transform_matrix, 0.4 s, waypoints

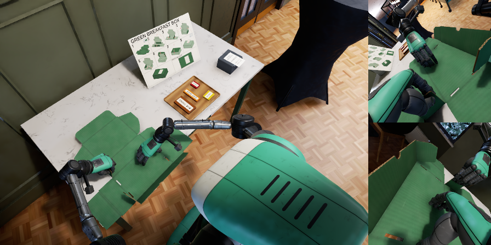R 487 -75 796, 9 0 -100, 20 98 2, 87, tips 13 -5 124, 21 97 126, 4 97 125, -13 98 122, -28 98 105. L 568 109 844, 4 -5 -100, 22 98 -4, 0, tips 14 -41 123, 20 -54 126, 6 -52 125, -13 -49 122, -28 -48 109. Base. Camera 97 207 1864, 31 -43 -85, -78 -62 3
right matrix: -0.975 0.204 0.092 0.487 0.205 0.979 0.001 -0.075 -0.090 0.020 -0.996 0.796; gripper: 0.087; thumb: 0.013 -0.005 0.124; index: 0.021 0.097 0.126; middle: 0.004 0.097 0.125; ring: -0.013 0.098 0.122; little: -0.028 0.098 0.105
left matrix: -0.976 0.215 0.036 0.568 0.213 0.976 -0.047 0.109 -0.045 -0.038 -0.998 0.844; gripper: 0.000; thumb: 0.014 -0.041 0.123; index: 0.020 -0.054 0.126; middle: 0.006 -0.052 0.125; ring: -0.013 -0.049 0.122; little: -0.028 -0.048 0.109
base: 0.000 0.000 0.000

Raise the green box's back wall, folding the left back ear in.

right matrix: -0.975 0.204 0.089 0.485 0.207 0.978 0.020 -0.077 -0.083 0.037 -0.996 0.788; gripper: 0.084; thumb: 0.018 -0.002 0.125; index: 0.020 0.097 0.126
left matrix: -0.974 0.226 0.006 0.574 0.226 0.973 -0.039 0.107 -0.015 -0.036 -0.999 0.843; thumb: 0.018 -0.073 0.105; index: 0.019 -0.031 0.115; middle: 0.005 -0.043 0.120; ring: -0.012 -0.045 0.119; little: -0.027 -0.049 0.109
